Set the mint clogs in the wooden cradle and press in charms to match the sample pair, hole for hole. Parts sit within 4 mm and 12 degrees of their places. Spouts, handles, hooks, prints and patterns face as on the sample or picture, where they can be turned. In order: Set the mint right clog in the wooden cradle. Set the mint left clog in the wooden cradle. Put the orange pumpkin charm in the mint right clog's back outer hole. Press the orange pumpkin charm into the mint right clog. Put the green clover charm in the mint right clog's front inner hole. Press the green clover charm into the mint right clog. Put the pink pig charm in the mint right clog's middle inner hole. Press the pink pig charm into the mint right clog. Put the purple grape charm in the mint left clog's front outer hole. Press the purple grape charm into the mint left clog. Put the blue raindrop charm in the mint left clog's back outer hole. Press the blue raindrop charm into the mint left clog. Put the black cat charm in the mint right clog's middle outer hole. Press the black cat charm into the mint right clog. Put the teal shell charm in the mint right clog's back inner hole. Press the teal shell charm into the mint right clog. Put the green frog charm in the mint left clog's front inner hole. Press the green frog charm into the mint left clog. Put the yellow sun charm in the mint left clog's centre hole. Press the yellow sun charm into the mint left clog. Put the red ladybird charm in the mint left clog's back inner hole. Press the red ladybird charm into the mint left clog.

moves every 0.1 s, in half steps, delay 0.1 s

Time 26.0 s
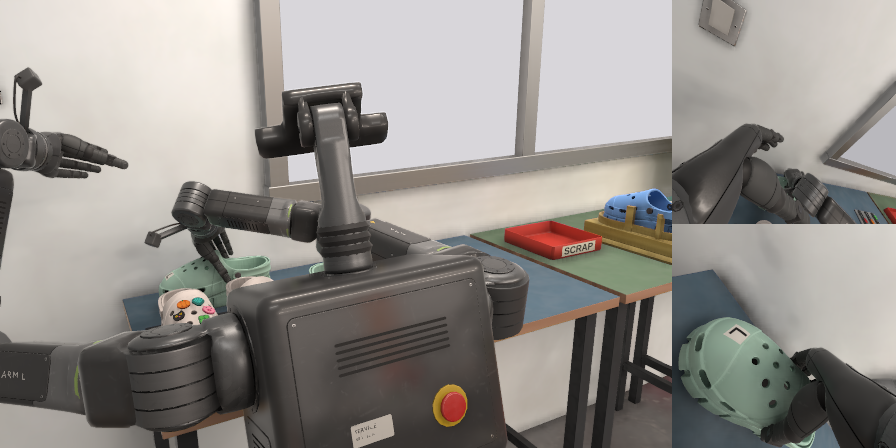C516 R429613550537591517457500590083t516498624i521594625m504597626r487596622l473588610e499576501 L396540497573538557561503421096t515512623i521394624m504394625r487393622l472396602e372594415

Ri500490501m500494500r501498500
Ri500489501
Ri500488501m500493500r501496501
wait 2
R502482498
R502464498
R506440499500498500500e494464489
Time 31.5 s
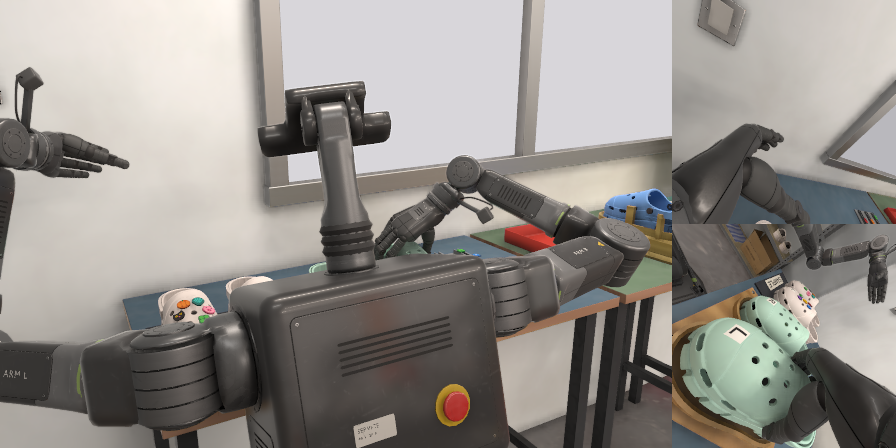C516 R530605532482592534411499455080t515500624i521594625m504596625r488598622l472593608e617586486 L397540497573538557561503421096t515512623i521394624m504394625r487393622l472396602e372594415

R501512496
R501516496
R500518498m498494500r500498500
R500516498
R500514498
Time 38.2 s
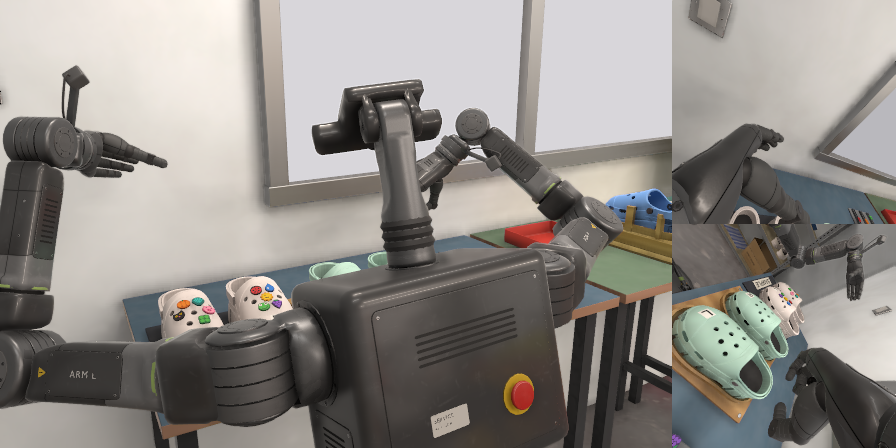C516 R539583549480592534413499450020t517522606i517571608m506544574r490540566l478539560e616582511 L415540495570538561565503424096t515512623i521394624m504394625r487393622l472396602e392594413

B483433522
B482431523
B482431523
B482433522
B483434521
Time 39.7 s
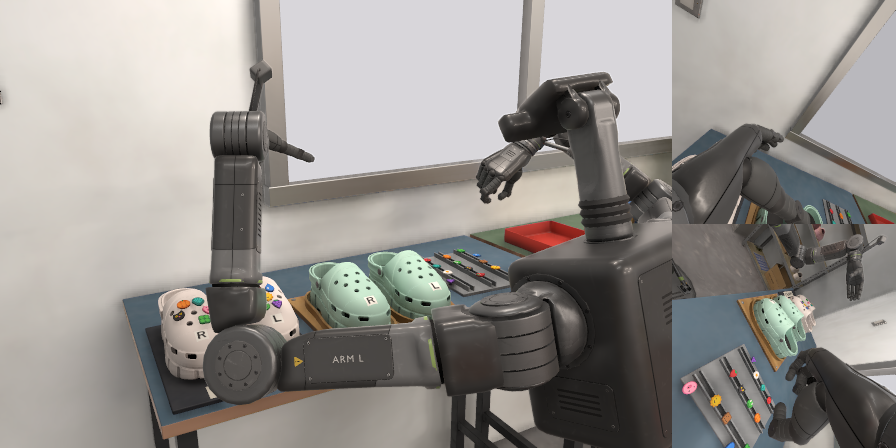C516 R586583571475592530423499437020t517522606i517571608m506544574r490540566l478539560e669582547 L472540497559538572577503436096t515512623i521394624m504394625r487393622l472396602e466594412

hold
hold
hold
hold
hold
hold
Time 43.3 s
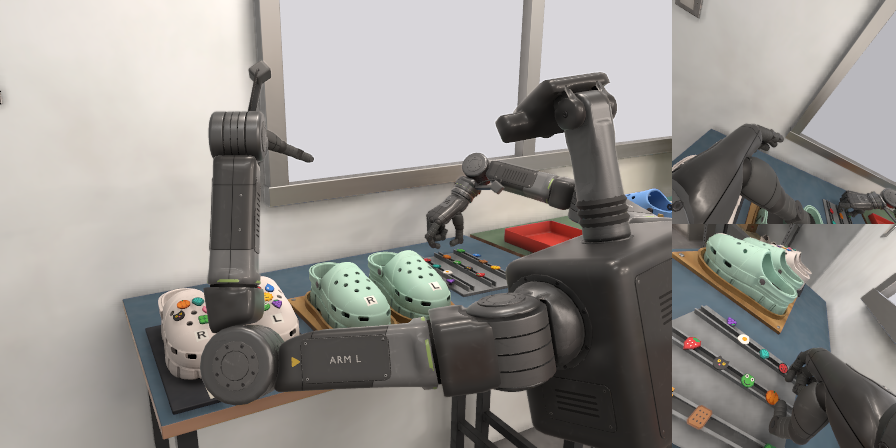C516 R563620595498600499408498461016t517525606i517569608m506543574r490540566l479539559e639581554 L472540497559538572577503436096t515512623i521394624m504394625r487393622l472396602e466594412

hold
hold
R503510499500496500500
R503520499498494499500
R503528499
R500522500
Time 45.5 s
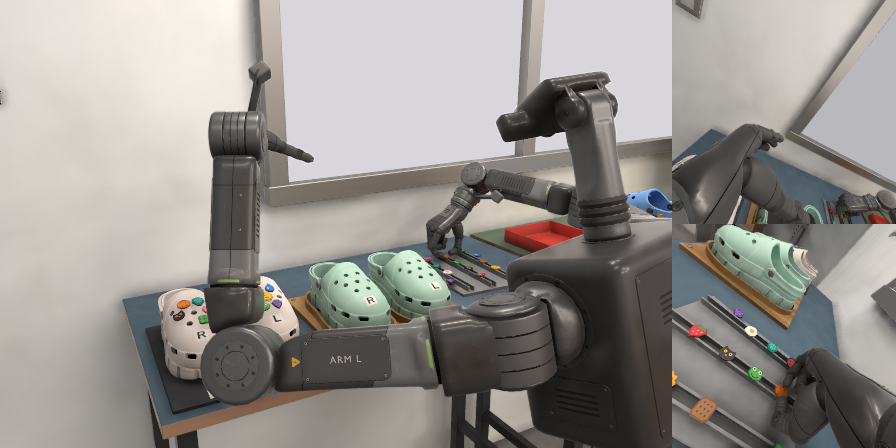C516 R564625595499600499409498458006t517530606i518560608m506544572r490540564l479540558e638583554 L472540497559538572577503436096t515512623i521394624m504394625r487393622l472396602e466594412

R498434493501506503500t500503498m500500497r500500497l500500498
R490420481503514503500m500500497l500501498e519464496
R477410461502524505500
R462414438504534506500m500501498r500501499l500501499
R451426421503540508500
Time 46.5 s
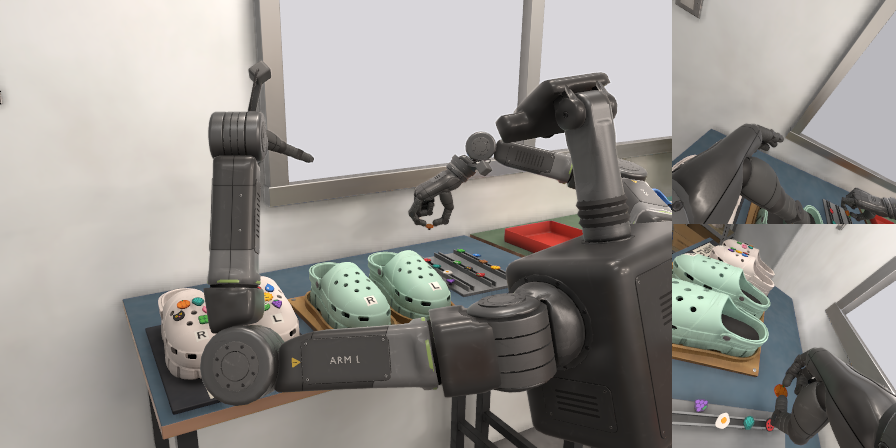C516 R548598573491599507400492498006t518531607i518561609m506545567r490541560l478541554e649569552 L472540497559538572577503436096t515512623i521394624m504394625r487393622l472396602e466594412

R435484402505542508500e459454495
R435488402505542510500e443452493
R435488402505542510500e427450489
R436490400505542510500e408450484
R435494402505544510500e394450476
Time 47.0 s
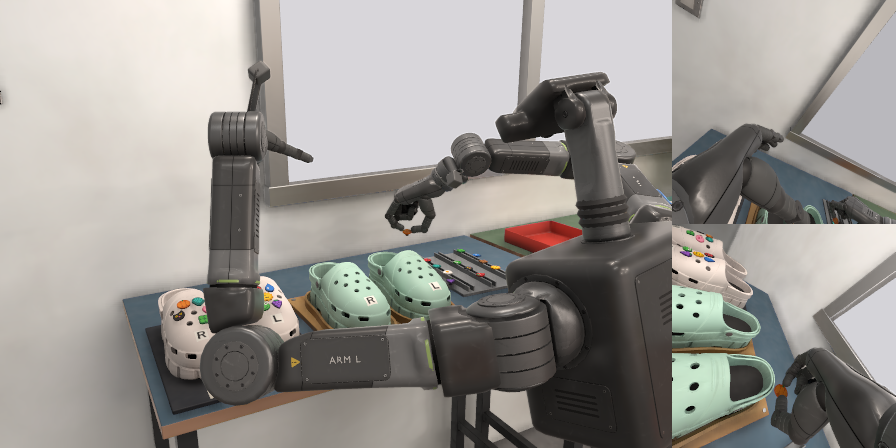C516 R532594550488598515406484530006t518531607i518561609m506545567r490541560l478541554e639557550 L472540497559538572577503436096t515512623i521394624m504394625r487393622l472396602e466594412

R434492404505544510500
R436494404505544510500
R438496405505542508500
R439496408505542508500e367464427
R438498412505542508500e370470415
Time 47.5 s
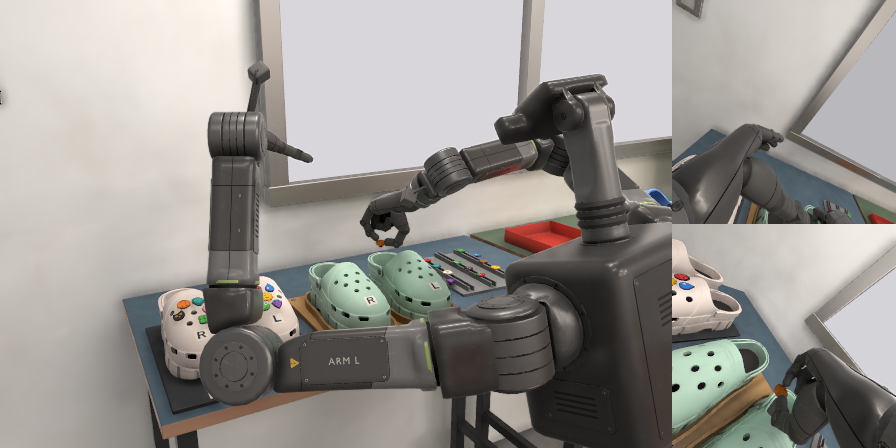C516 R516593527488596524424475560006t518531607i518561609m506545567r490541560l478541554e611547541 L472540497559538572577503436096t515512623i521394624m504394625r487393622l472396602e466594412

R439500414505542510500e375484408
R444506423505540508500e382516418
R454510435505536508500e399532429
R466514455504528506500
R482516476502520505500
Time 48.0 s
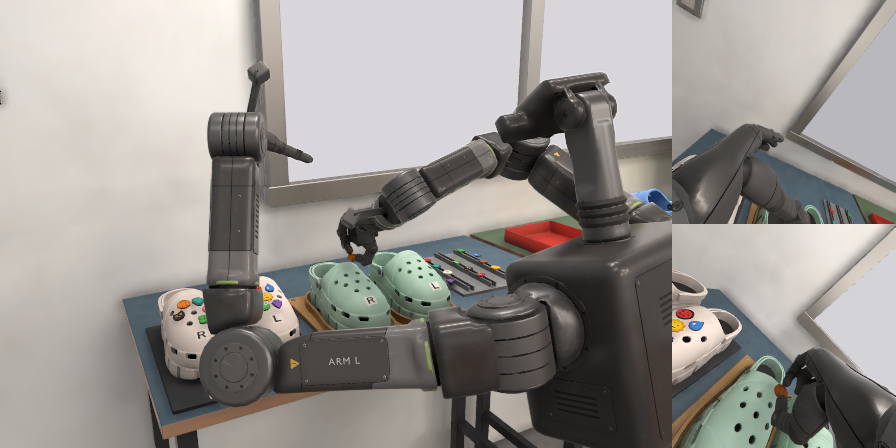C516 R502594508491594532449468580006t518531607i518561609m506545567r490541560l478541554e582545521 L472540497559538572577503436096t515512623i521394624m504394625r487393622l472396602e466594412

R493514491501512503500
R501508498501506503500
hold
hold
hold
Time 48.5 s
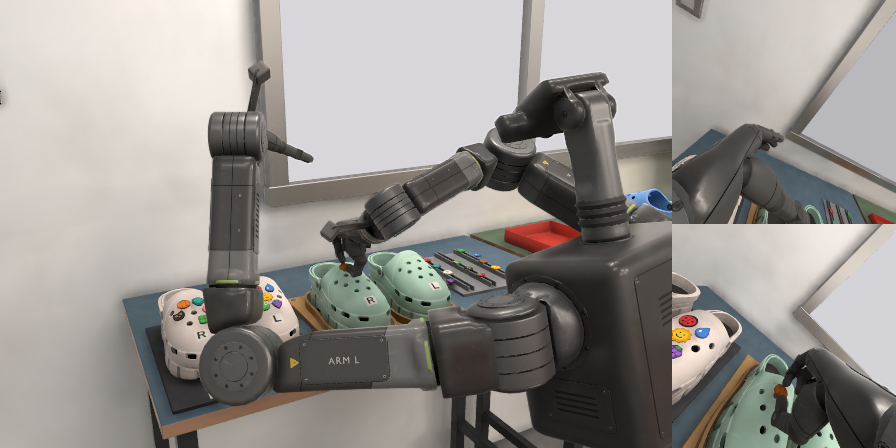C516 R499597505491594534458466584006t518531607i518561609m506545567r490541560l478541554e576548516 L472540497559538572577503436096t515512623i521394624m504394625r487393622l472396602e466594412

hold
hold
R504498501
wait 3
R506506507498500499500t499502499i501494497r500501499
R506514511e497522514
R506520513e493532517
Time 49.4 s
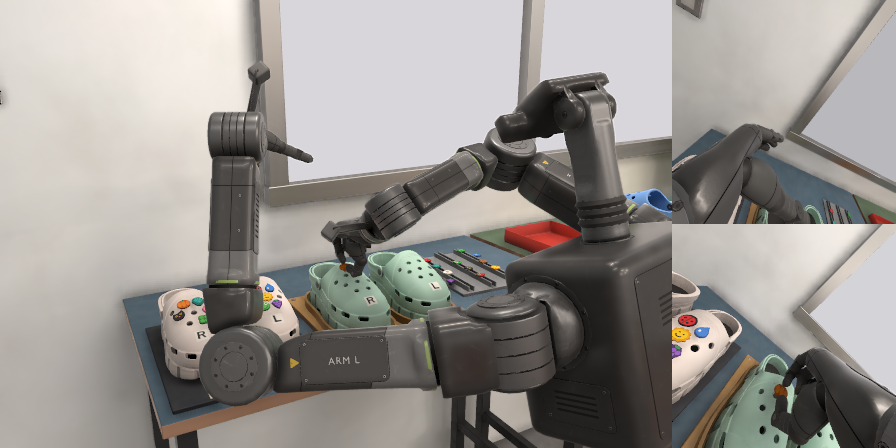C516 R500597506491594534458466584006t518531607i518561609m506545567r490541560l478541554e577548517 L472540497559538572577503436096t515512623i521394624m504394625r487393622l472396602e466594412

R503520508e492532514
R503512503
hold
hold
hold
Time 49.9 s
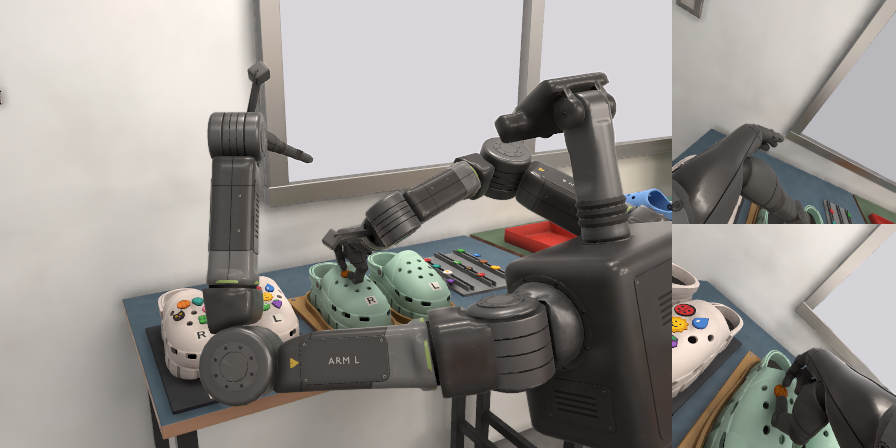C516 R500601508492594533458467584007t517531607i518560608m506545567r490542559l478541554e576553520 L472540497559538572577503436096t515512623i521394624m504394625r487393622l472396602e466594412

hold
Rt500501499i500497499
Rt500501500i500499500
Rt500499500i500501500
Rt500498500i500502500
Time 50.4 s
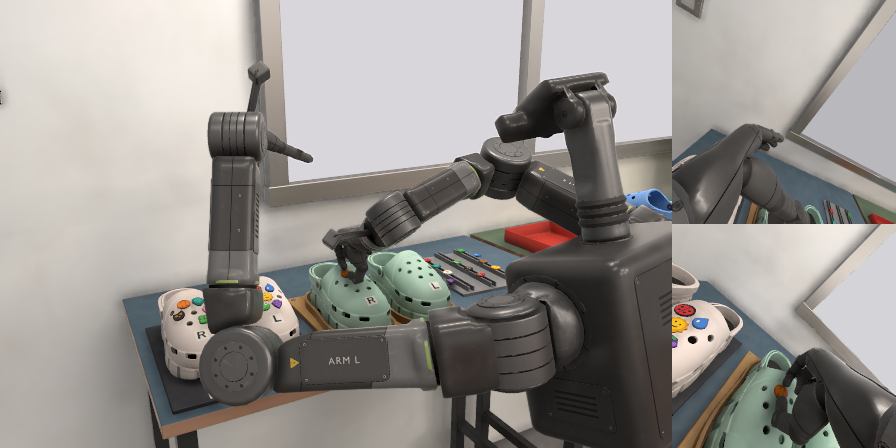C516 R500601508492594533458466584007t517531608i518560609m506545567r490542559l478541554e576553520 L472540497559538572577503436096t515512623i521394624m504394625r487393622l472396602e466594412

Rt500497500i500503500
Rt500496500i499506500m500499503r500499503l500499502
Rt500498499i499505499m500499505r500498503l501499504
Rm500500505r500498504
Rm500500504r500499503l501499503
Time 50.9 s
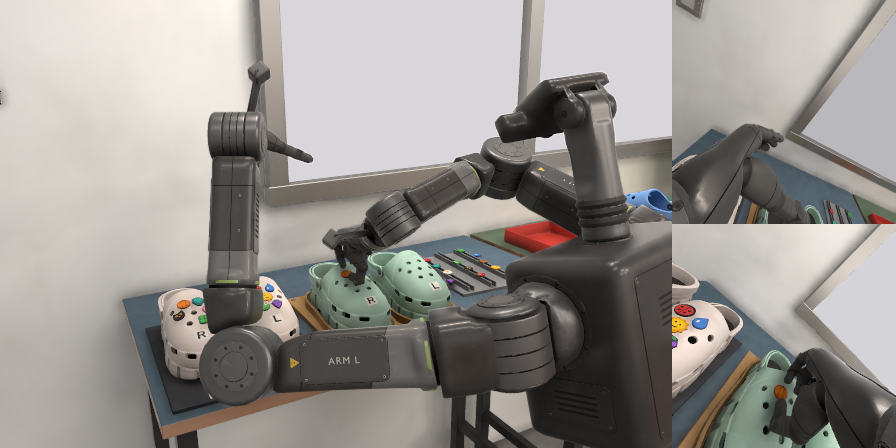C516 R500601508492594533458466584013t517527607i517567608m506544570r490540562l479540557e576553520 L472540497559538572577503436096t515512623i521394624m504394625r487393622l472396602e466594412

Rm500500503l500500502
R503496499r500500502l500500501
R503492499l500500501
R501488496r500501501
R500486496
R498488493
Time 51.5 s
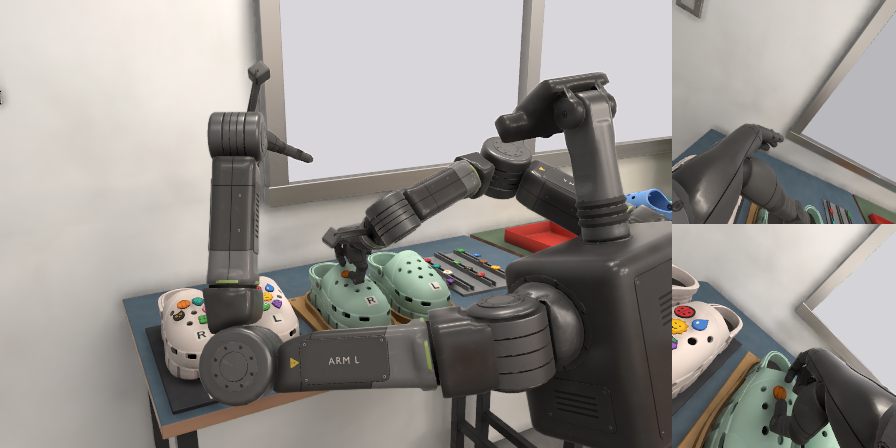C516 R500600507492594533458466584014t517527606i517567608m506544574r490540565l479539560e576553520 L472540497559538572577503436096t515512623i521394624m504394625r487393622l472396602e466594412

hold
hold
R504498501
hold
hold
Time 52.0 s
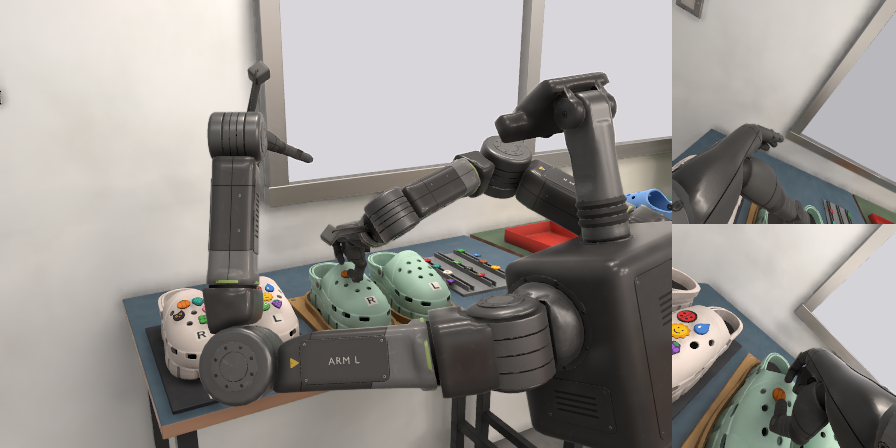C516 R499599507492594533458466584014t517527606i517567608m506544574r490540566l479539560e576552519 L472540497559538572577503436096t515512623i521394624m504394625r487393622l472396602e466594412

hold
R504500500t500505500i500495500
R504502500
Ri500495500
R504500501i501495500
R504500501t500501500i501495500
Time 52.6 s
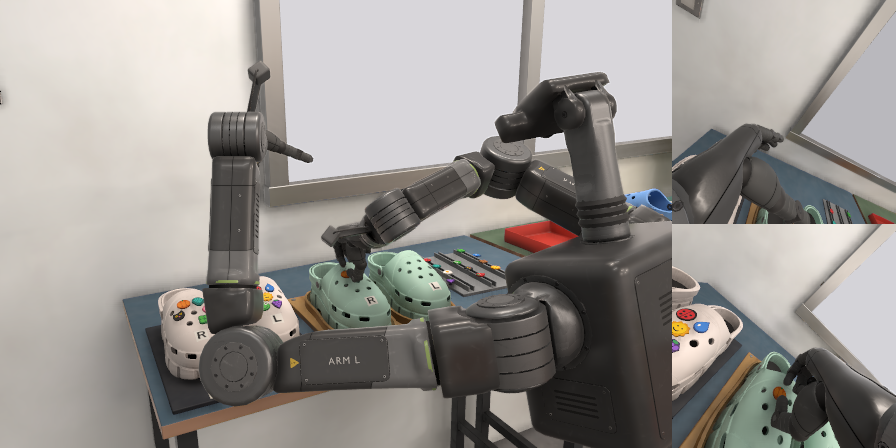C516 R500600507492594533458466584006t517532606i518562608m506544574r490540566l479539560e576553519 L472540497559538572577503436096t515512623i521394624m504394625r487393622l472396602e466594412

Rt500502500i501495500
R502500501t500503500i500495500
R502500501t500503500i500495500
Rt500503500i500495500
R503500499t500503500i500496500
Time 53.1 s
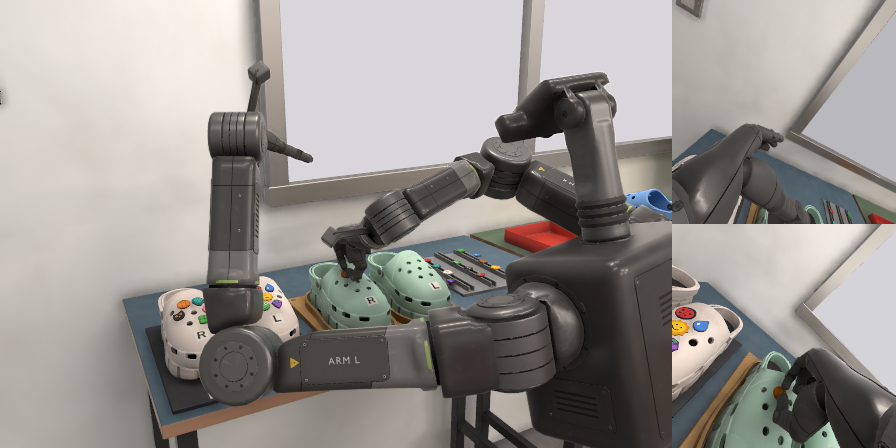C516 R500600507492594533458467584000t517535607i519555608m506544574r490540566l479539560e576553519 L472540497559538572577503436096t515512623i521394624m504394625r487393622l472396602e466594412

R503502499t500503500
R502502501t500503500i500498499
R503504503t500504500
R503504503500502500500t500505499
R504504501499508502500t501504497i501495497
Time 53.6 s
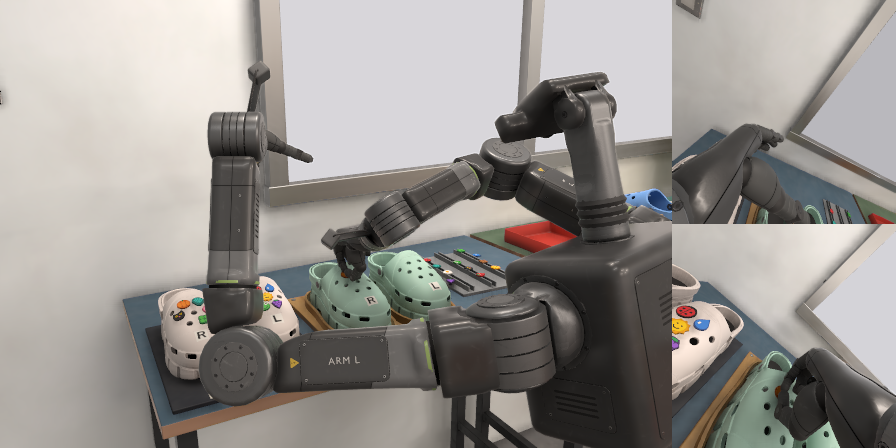C516 R499601507492594533458466584000t517539607i519552608m506544574r490540566l479539560e576553520 L472540497559538572577503436096t515512623i521394624m504394625r487393622l472396602e466594412

R502506501499514504500t502512492i503487492m500500498r500500498l500500498
R502514505499512504500t504520485i505481485m500500497r500500497
R501522509t504522484i505480484m500500497l501500497
R502530511m500500497r500500497
R501538513m500500497r500500497l501501498
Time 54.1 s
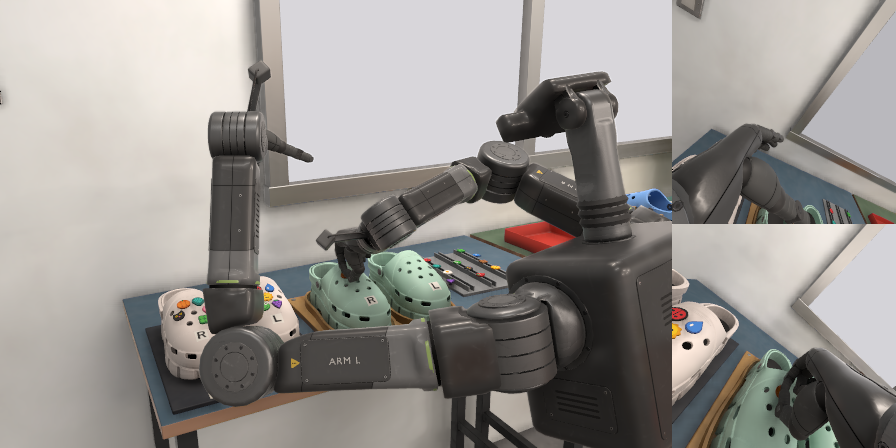C516 R499602508491594534465465587000t518541605i519551607m506544571r490540563l479539557e574555519 L472540497559538572577503436096t515512623i521394624m504394625r487393622l472396602e466594412

R501538513m500500497r500500497l501500498e493528508
R502534511m500500497r500500497l500500498
R502518507m500500497l500500498
R504502501m500500497r500501497l500500498
R504500500m500500497l500501498
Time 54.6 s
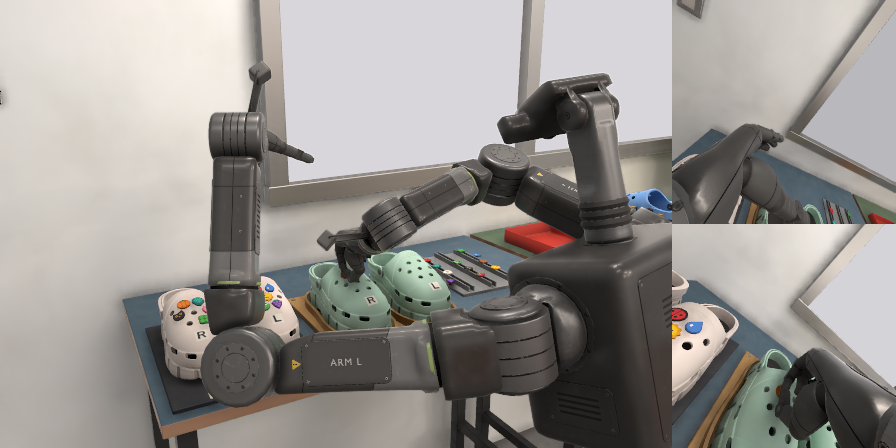C516 R499602508491594534465465587000t518541605i520551606m506544566r491540559l479540554e574556519 L472540497559538572577503436096t515512623i521394624m504394625r487393622l472396602e466594412

R504500500m500501498l500501498
Rm500501498r499501499
Rl500501499
Rr499502499
R505494498t503519486i504483486m500500501r500501500
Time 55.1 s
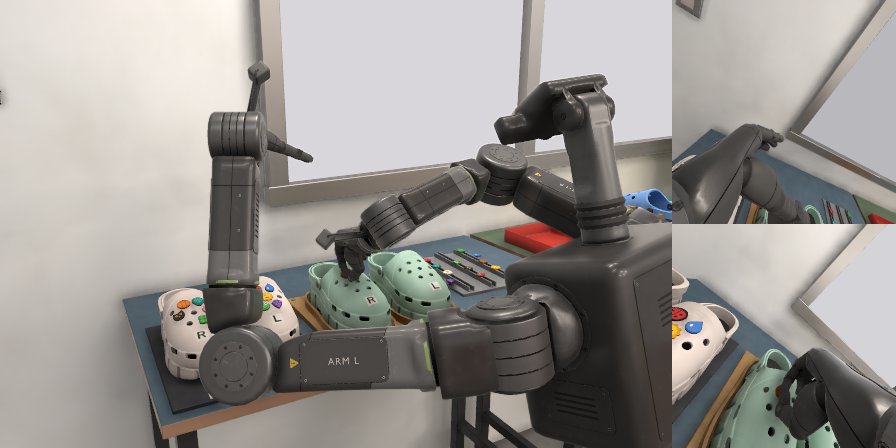C516 R499602508492594533464466587000t518541606i519550607m507545563r490542556l478541551e574556519 L472540497559538572577503436096t515512623i521394624m504394625r487393622l472396602e466594413

R505478493t501507495i501496495m500501504r500498502l500500502
R512458496498494499500t500490500i499512500m500499508r500498505l501498506
R523438507499484497500t500485502i498518501m500499509r500499509l501498507
R542442531498474495500t500486502r500500507
R557458558497466492500t500492502m500500504r500500504l500499503e589478575
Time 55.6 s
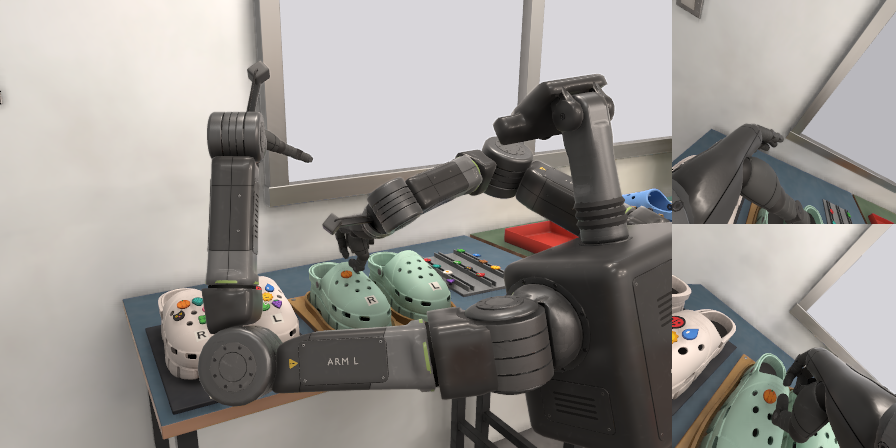C516 R502594508491594532458467585009t517530606i518564607m507544572r490540563l479540558e577553520 L472540497559538572577503436096t515512623i521394624m504394625r487393622l472396602e466594413

R570482581495460492500t499497500e612496593
R574496591495458492500l500500501e630512597
R577508594493458491500t500499499e636532591
R576512598493458491500e639542578
R576518598495458492500e644552566
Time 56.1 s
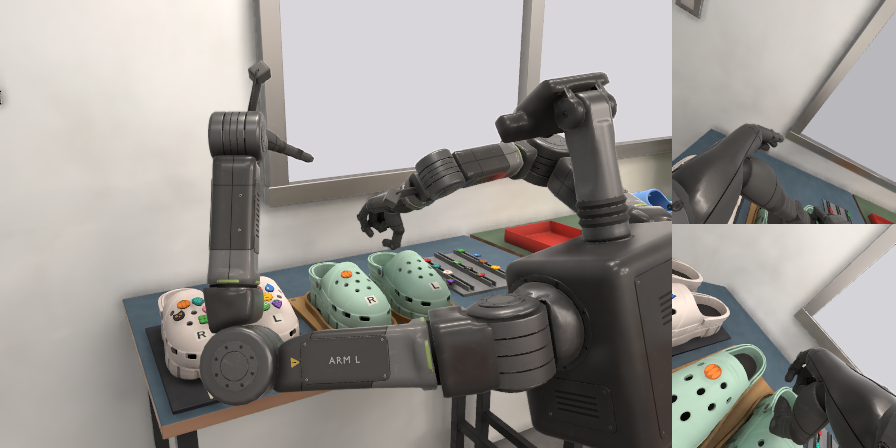C516 R518591527489596525431474568016t517525606i517569608m507544574r490540566l479539560e603552541 L472540497559538572577503436096t515512623i521394624m504394625r487393622l472396602e466594412

R575520600494460493500e638550547
R575524600494460493500
R574524602495460492500
R575526600497460492500
R575528600497462492500
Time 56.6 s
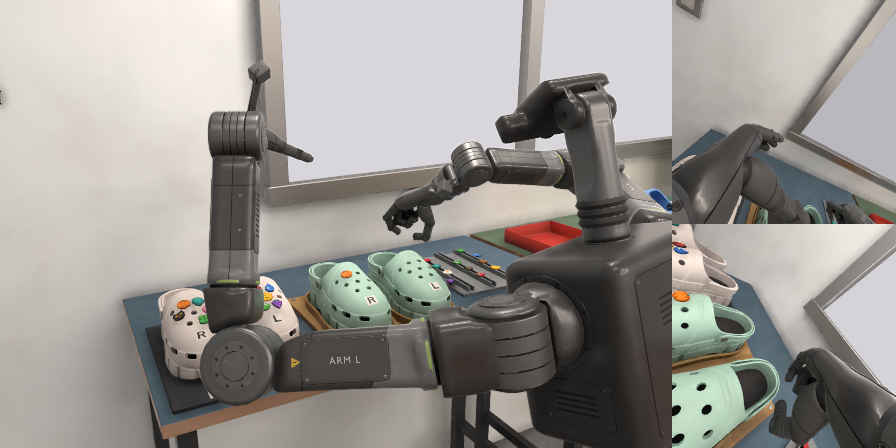C516 R535597551488598516411482542016t517525606i517569608m507544574r490540566l479539560e636564552 L472540497559538572577503436096t515512623i521394624m504394625r487393622l472396602e466594412

R573528599497462492500
R572530601495460492500e562536494
R571530598495460492500e543530495
R571530598497460492500e525526497
R572534597497458492500
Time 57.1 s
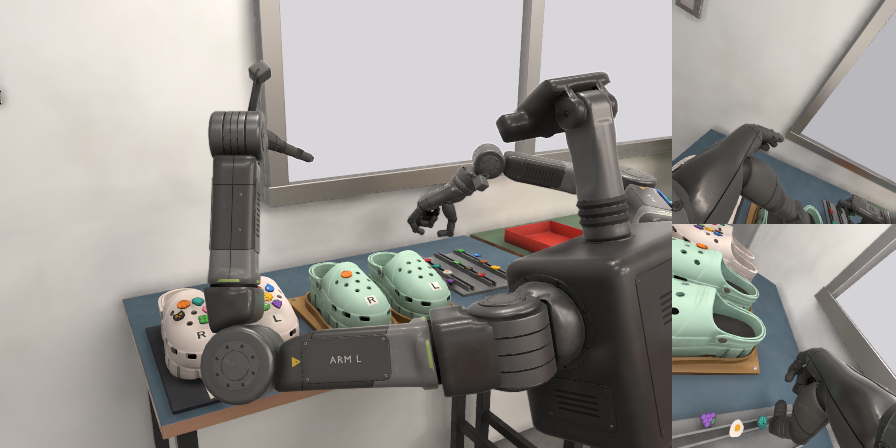C516 R552604574490599508401489513016t517525606i517569608m507544574r490540566l479539560e654574551 L472540497559538572577503436096t515512623i521394624m504394625r487393622l472396602e466594412

R570532596497458492500
R570536596495458492500
R568538597497458492500
R562538588497460492500
R555536575497464492500
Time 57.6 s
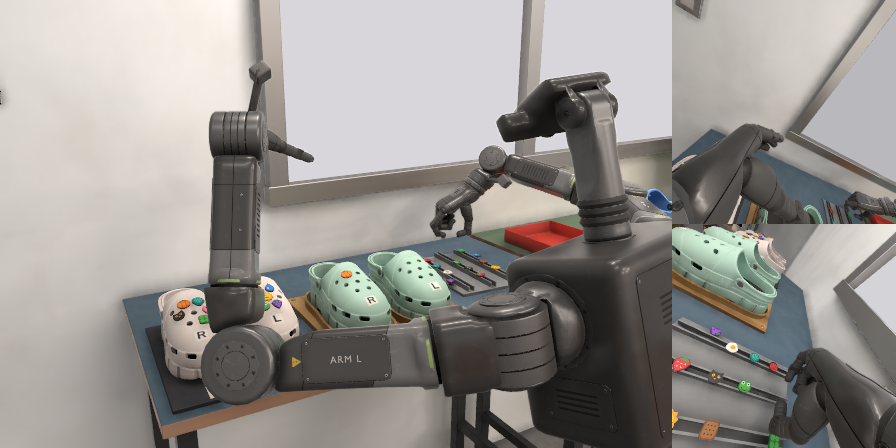C516 R569613597495600502402495480016t517525606i517569608m507544574r490540566l479539560e651581553 L472540497559538572577503436096t515512623i521394624m504394625r487393622l472396602e466594412

R540532552498470493500
R524528531500478496500
R512520513501486496500
hold
hold
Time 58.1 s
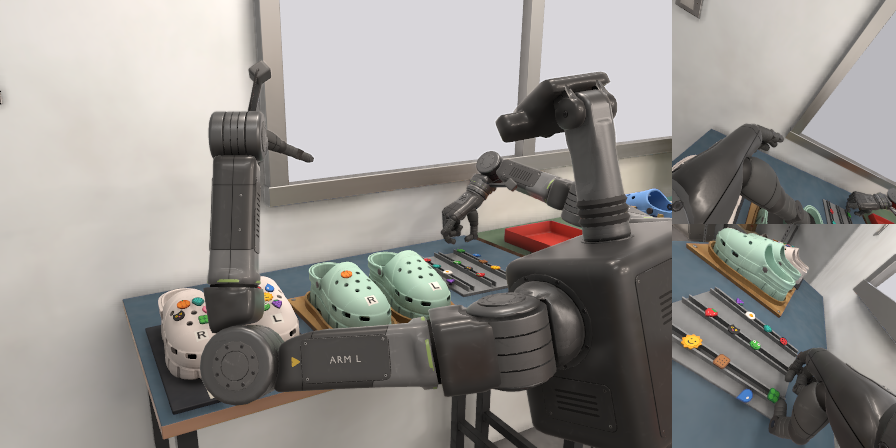C516 R576620607498600499408498461016t517525606i517569608m507544574r490540566l479539560e635582554 L472540497559538572577503436096t515512623i521394624m504394625r487393622l472396602e466594412

R503498499
hold
R501498498
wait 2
R500498496
hold
R500498496
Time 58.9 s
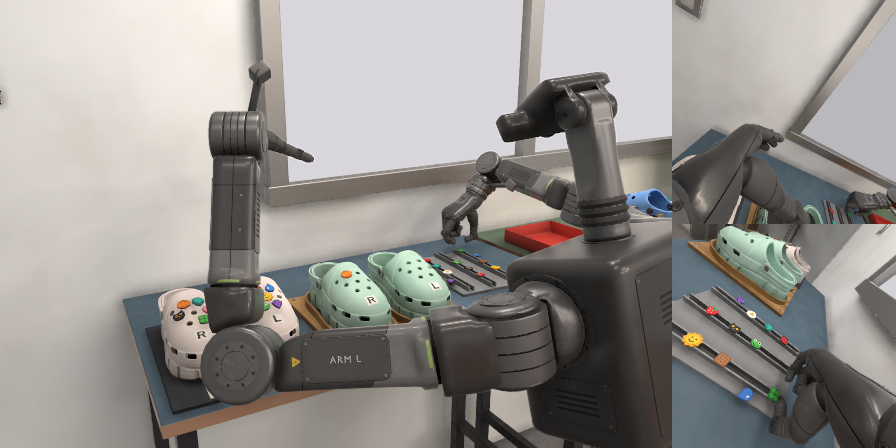C516 R576621607499600499408498461016t517525606i517569608m507544574r490540566l479539560e635582554 L472540497559538572577503436096t515512623i521394624m504394625r487393622l472396602e466594412

hold
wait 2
R504508495
R505518493
R504526495
R501522496
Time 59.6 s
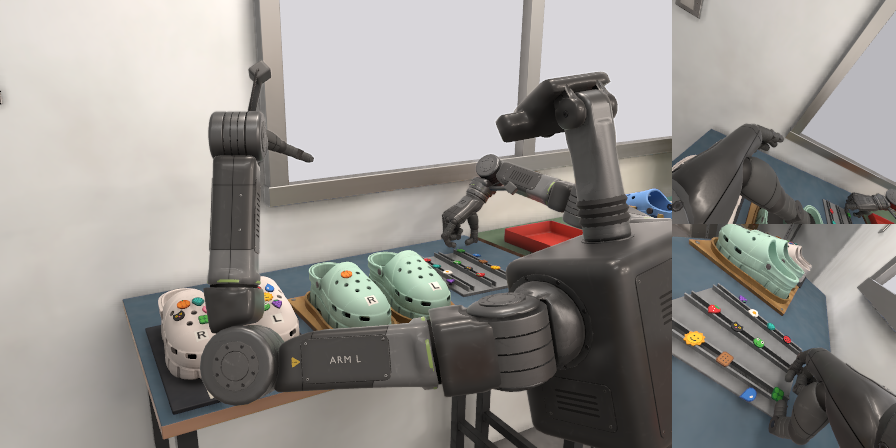C516 R576623606499600499408499461016t517525606i517569608m507544574r490540566l479539560e636583554 L472540497559538572577503436096t515512623i521394624m504394625r487393622l472396602e466594412

R501514498
hold
hold
R501496496
hold
hold
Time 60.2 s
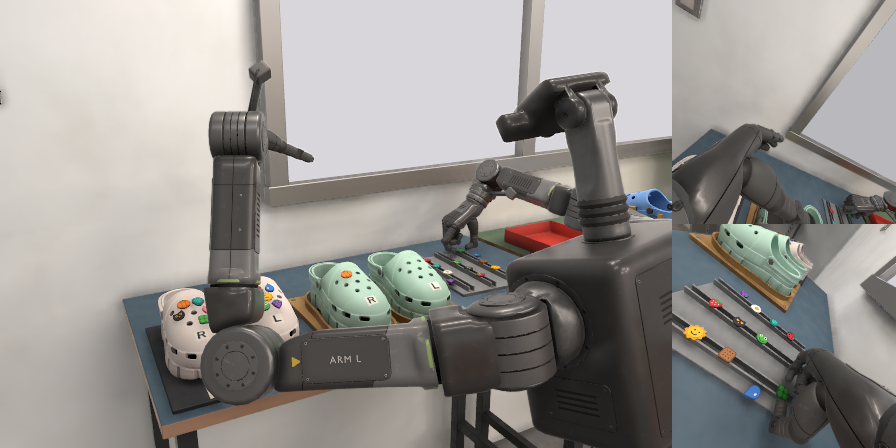C516 R576626606499600499408498461016t517525606i517569608m507544574r490540566l479539560e637585554 L472540497559538572577503436096t515512623i521394624m504394625r487393622l472396602e466594412

Rt500505500i500495500
hold
Ri500495500
Ri500495500
Rt500501500i500495500
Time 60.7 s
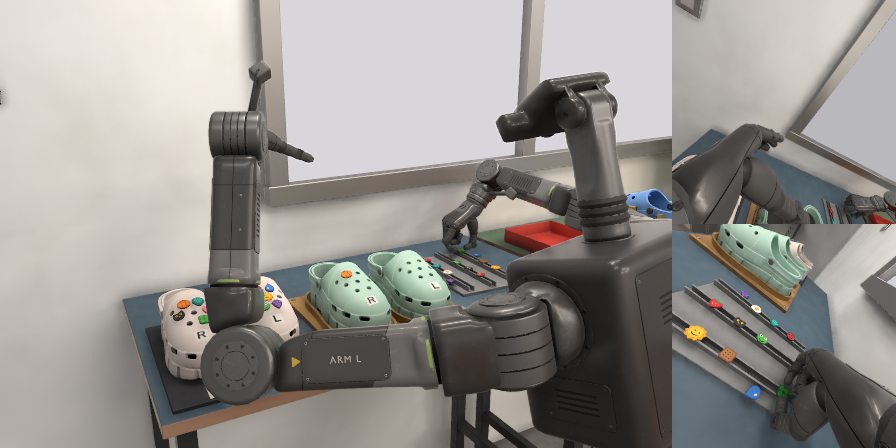C516 R576626606499600499408498461009t517530606i518563608m507544574r490540566l479539560e637585554 L472540497559538572577503436096t515512623i521394624m504394625r487393622l472396602e466594412

Rt500502500i500495500
Rt500503500i500497500
Rt500501499i500498499m500500499l500500499
Rt501502498i501497498m500500497r500500497l500500497
Rl501500497
Rt501504499i501495498m500500497r500500497
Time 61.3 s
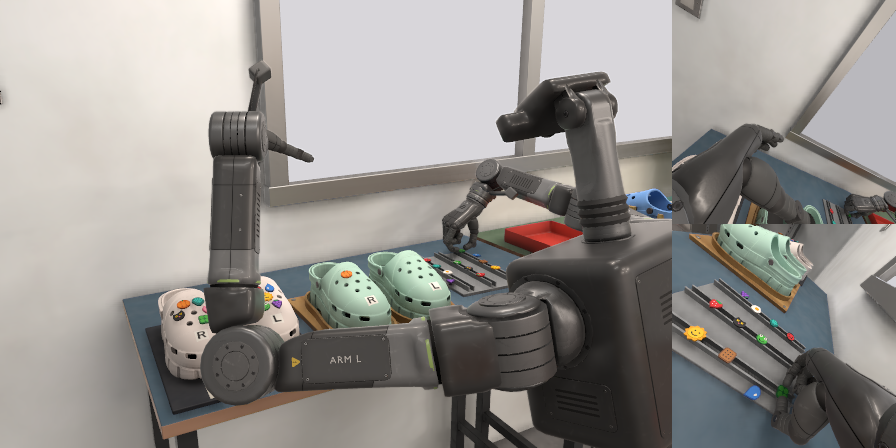C516 R576626606499600499408498461006t517531606i518560608m507544573r490540565l478539559e637585554 L472540497559538572577503436096t515512623i521394624m504394625r487393622l472396602e466594412

Rt500503499m500500497r500500497l501501498
hold
Rm500500497r500501498l500500498
hold
R501496498m500500498r500501498l500501498
R501486498
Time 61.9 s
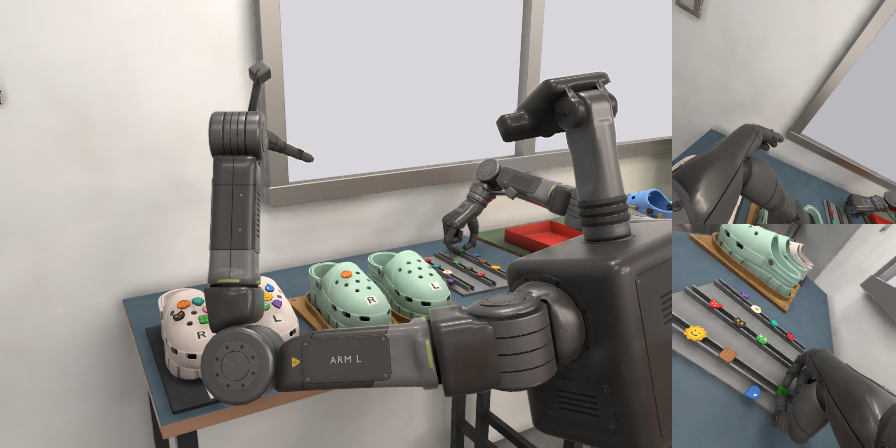C516 R576626606499600499408498461006t518531607i518560608m507544567r490541560l479540555e637585554 L472540497559538572577503436096t515512623i521394624m504394625r487393622l472396602e466594412

R501470498e494480500
R500448496499504502500
R498432489499508502500
R487418472500516504500
R476412450502526507500
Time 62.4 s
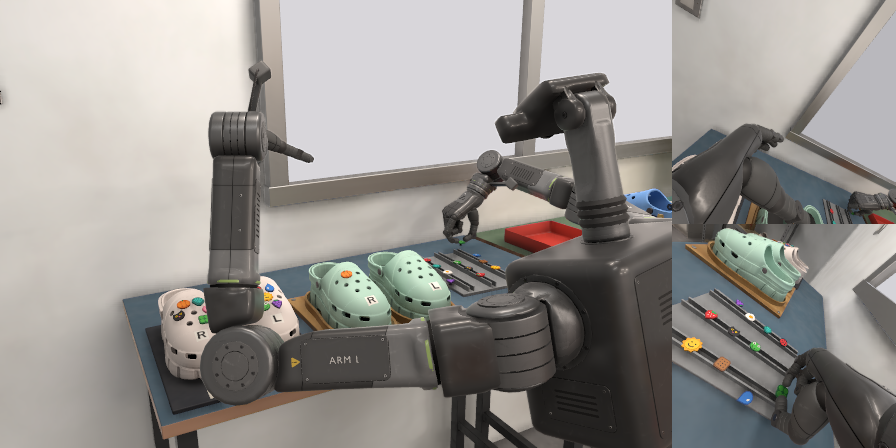C516 R575618606498600499407498463006t518531607i518560608m507544567r490541559l479541553e638581554 L472540497559538572577503436096t515512623i521394624m504394625r487393622l472396602e466594412

R464420428501534509500
R455434412501538509500e574484486
R447448400501538509500e564484484
R444460395500538511500e551482485
R443468392500540511500e537488488
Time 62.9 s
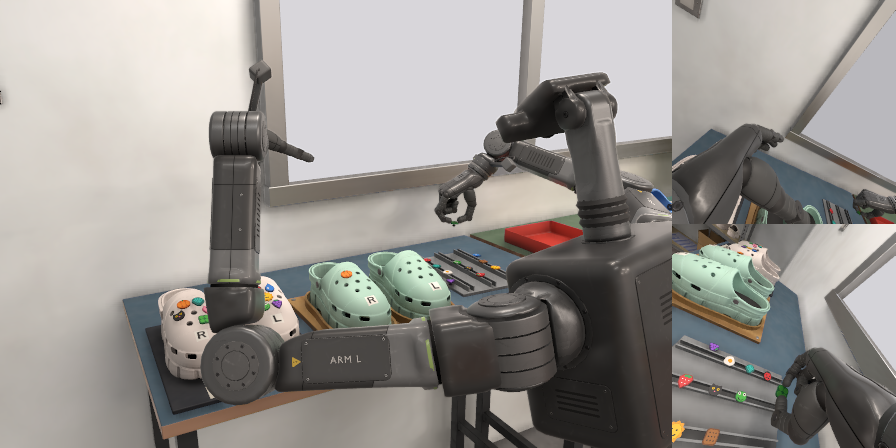C516 R566601590492600502401493488006t518531607i518560608m507544567r490541559l479541553e654576552 L472540497559538572577503436096t515512623i521394624m504394625r487393622l472396602e466594412

R443472392500540511500e523484492
R442478390500540511500e501478496
R441482391500540511500
R440486389502540511500
R442488390500540511500
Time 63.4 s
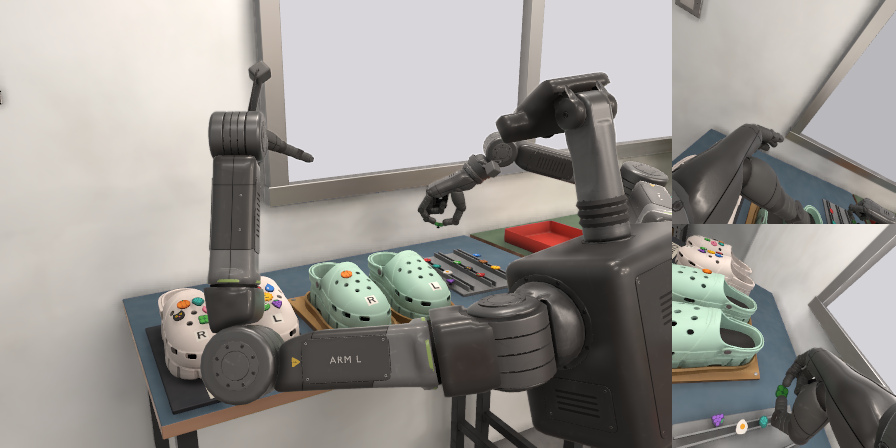C516 R552595565485599507403484520006t518531607i518560608m507544567r490541559l479541553e658571550 L472540497559538572577503436096t515512623i521394624m504394625r487393622l472396602e466594412

R441490391500540511500
R441490391500540511500e411454504
R441492391500540511500e392446497
R439494391500542511500
R439496391500542511500
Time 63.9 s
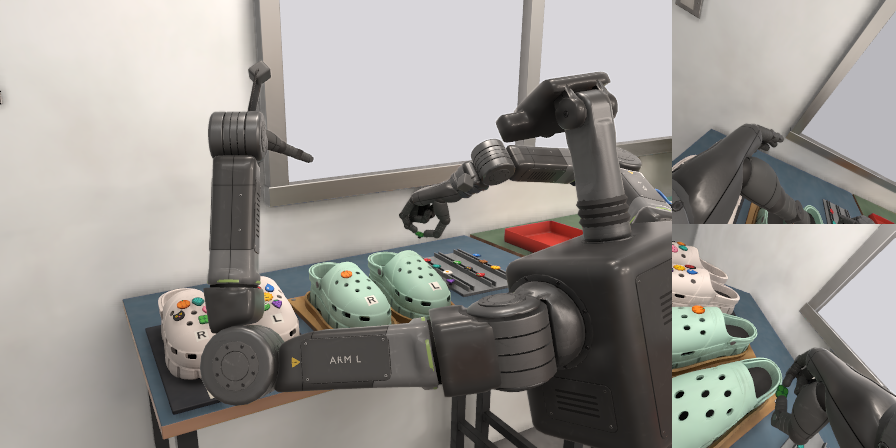C516 R538593540481597514416476549006t518531607i518560608m507544567r490541559l479541553e642562551 L472540497559538572577503436096t515512623i521394624m504394625r487393622l472396602e466594412

R441498393503542510500
R442500396503542510500e344450444
R441502398502542511500
R442506400500540511500e353466413
R444512406500538511500e372460399
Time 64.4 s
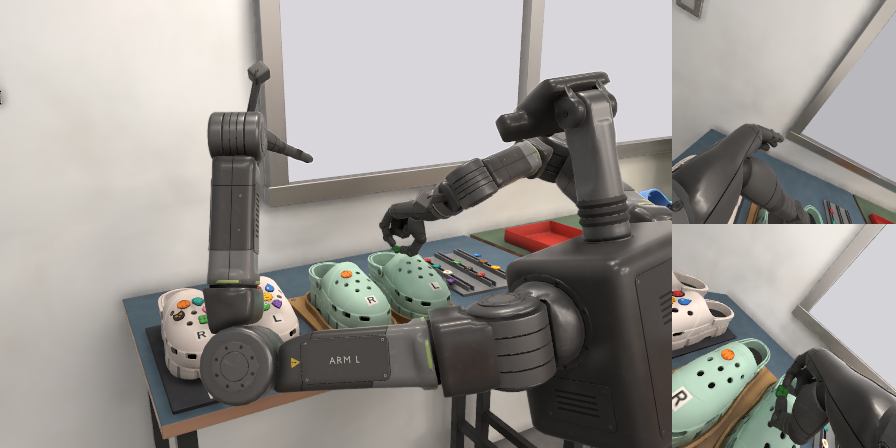C516 R523593515479595523440469574006t518531607i518560608m507544567r490541559l479541553e606550541 L472540497559538572577503436096t515512623i521394624m504394625r487393622l472396602e466594412

R450518423501536509500e396460398
R460524444502532507500e416480412
R474528468500524506500
R485530490500514504500
R496518500
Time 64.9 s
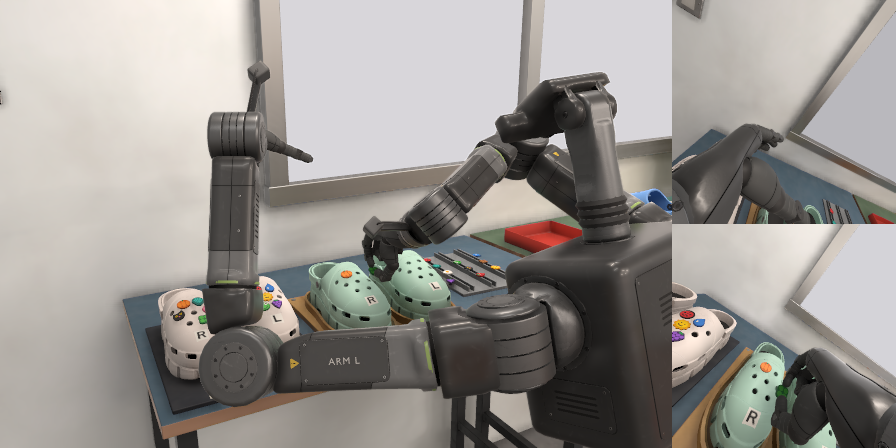C516 R512598499480593529465465587006t518531607i518560608m507544567r490541559l479541553e582544520 L472540497559538572577503436096t515512623i521394624m504394625r487393622l472396602e466594412

R500508500500502500500
R503498499
hold
hold
hold
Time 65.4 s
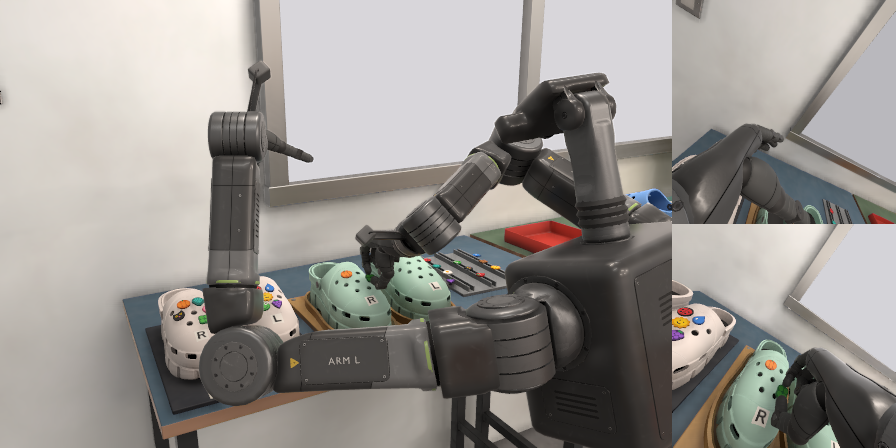C516 R511601499480593530467465588006t518531607i518560608m507544567r490541559l479541553e580546519 L472540497559538572577503436096t515512623i521394624m504394625r487393622l472396602e466594412

hold
R504498501
R506498502t499503497
hold
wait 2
R499510504501504503500
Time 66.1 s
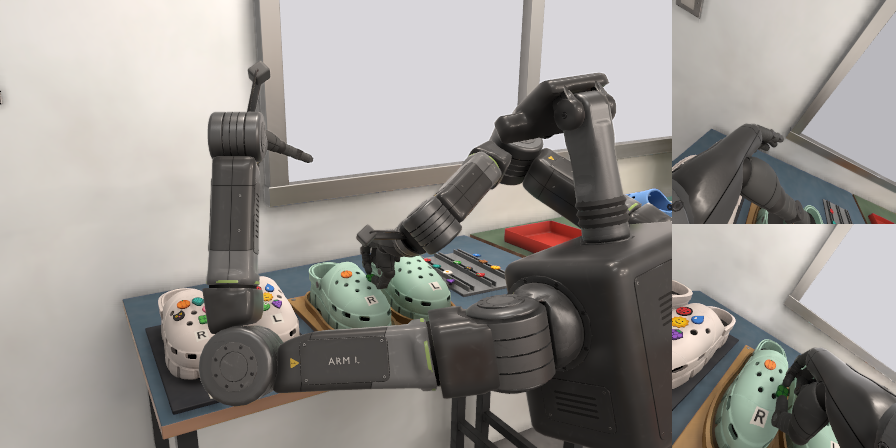C516 R511601499480593530467465588006t517532607i518560609m507544567r490541559l479541553e580546520 L472540497559538572577503436096t515512623i521394624m504394625r487393622l472396602e466594412

R495520507501506503500
R495526507
R496520505499502502500e487528506
R499512504e495520509
hold
